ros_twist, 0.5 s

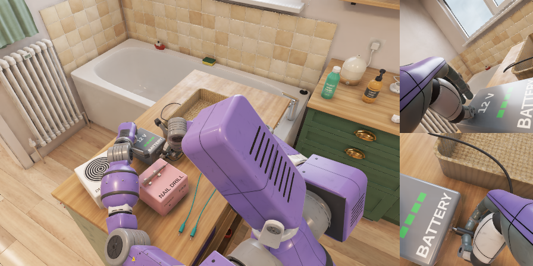R 642 -74 31, 25 54 -80, 21 -84 -50, 1, tips 17 35 106, 18 56 108, 6 45 63, -10 43 56. L 763 -26 106, 44 -34 -83, -66 51 -56, 11, tips 15 -34 124, 21 -60 125, 4 -60 125, -12 -61 122. Base. Camera 5 316 886, 52 -49 -70, -69 -72 -2

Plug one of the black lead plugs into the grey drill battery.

right_twist: {linear: {x: 0.018, y: 0.007, z: 0.003}, angular: {x: 0.00, y: 0.00, z: 0.00}}
right_gripper: {position: 0.000}
right_thumb: {thumb_x: 0.001, thumb_y: 0.010, thumb_z: -0.008}
right_index: {index_x: 0.001, index_y: -0.008, index_z: -0.006}
right_middle: {middle_x: 0.000, middle_y: 0.000, middle_z: 0.000}
right_ring: {ring_x: 0.000, ring_y: 0.000, ring_z: 0.000}
left_twist: {linear: {x: -0.001, y: 0.000, z: 0.000}, angular: {x: 0.00, y: 0.00, z: 0.00}}
left_gripper: {position: 0.027}
left_thumb: {thumb_x: 0.000, thumb_y: 0.002, thumb_z: 0.001}
left_index: {index_x: 0.000, index_y: 0.000, index_z: 0.000}
left_middle: {middle_x: 0.000, middle_y: 0.000, middle_z: 0.000}
left_ring: {ring_x: 0.000, ring_y: 0.000, ring_z: 0.000}
cmd_vel: {linear: {x: 0.000, y: 0.000}, angular: {z: 0.000}}
